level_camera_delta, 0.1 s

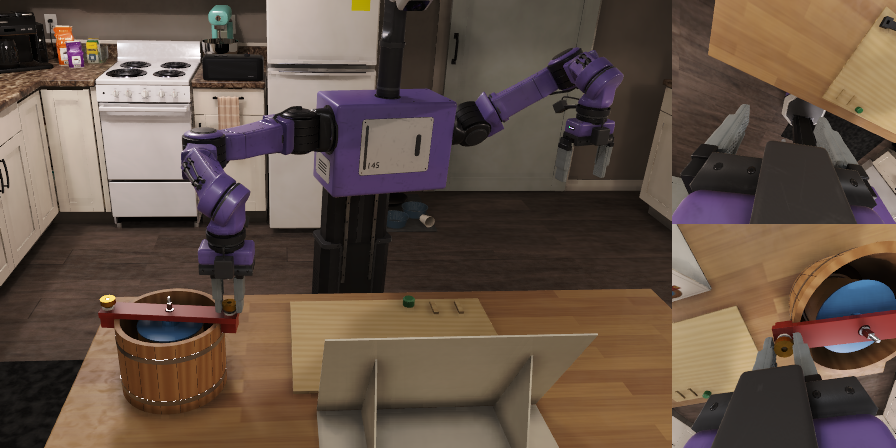R -179 633 1021, 0 100 1, -100 0 -1, 27. L 563 476 1355, 0 100 0, -94 0 -34, 94. Base. Camera 1695, 1 41 91, 100 -3 0

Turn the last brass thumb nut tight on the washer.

R500500500500500500510 L499500499 B500500500
